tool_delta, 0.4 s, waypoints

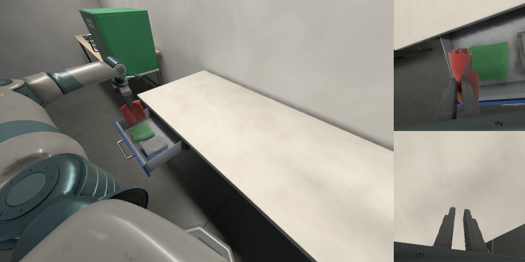R 592 364 107, 0 100 0, 6 0 -100, 18. L -420 476 694, -17 95 25, 54 31 -78, 10. Base. Head 32 46. Camera 1366, 0 72 69, 100 0 0

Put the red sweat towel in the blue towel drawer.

R500500500500500500500 L501497574506501500495
